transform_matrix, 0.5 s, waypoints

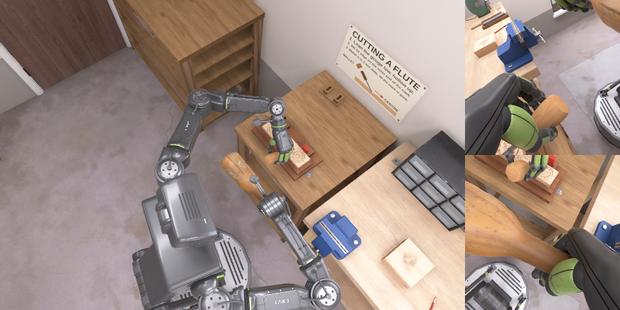R 311 39 1055, -44 9 -89, 88 26 -41, 0, tips 13 52 118, 20 40 121, 5 35 117, -11 44 118, -26 45 107. L 456 226 1001, -28 -8 -96, -17 99 -4, 32, tips 17 -23 124, 22 -70 125, 4 -68 126, -12 -64 121, -27 -64 109. Base. Camera 107 -254 2278, 14 39 -91, 93 -37 -2
right matrix: -0.198 0.875 -0.442 0.311 0.960 0.263 0.092 0.039 0.196 -0.406 -0.893 1.055; gripper: 0.000; thumb: 0.013 0.052 0.118; index: 0.020 0.040 0.121; middle: 0.005 0.035 0.117; ring: -0.011 0.044 0.118; little: -0.026 0.045 0.107
left matrix: -0.946 -0.166 -0.277 0.456 -0.149 0.985 -0.083 0.226 0.287 -0.037 -0.957 1.001; gripper: 0.032; thumb: 0.017 -0.023 0.124; index: 0.022 -0.070 0.125; middle: 0.004 -0.068 0.126; ring: -0.012 -0.064 0.121; little: -0.027 -0.064 0.109
base: 0.000 0.000 0.000

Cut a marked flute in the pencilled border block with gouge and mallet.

right matrix: -0.197 0.874 -0.445 0.311 0.955 0.273 0.113 0.039 0.220 -0.402 -0.889 1.057; thumb: 0.019 0.077 0.103; index: 0.018 0.024 0.111; middle: 0.005 0.035 0.118; ring: -0.011 0.043 0.119; little: -0.028 0.044 0.107
left matrix: -0.912 -0.170 -0.374 0.428 -0.143 0.985 -0.100 0.272 0.385 -0.037 -0.922 0.994; gripper: 0.017; thumb: 0.018 -0.065 0.105; index: 0.020 -0.045 0.116; middle: 0.005 -0.053 0.120; ring: -0.012 -0.059 0.120
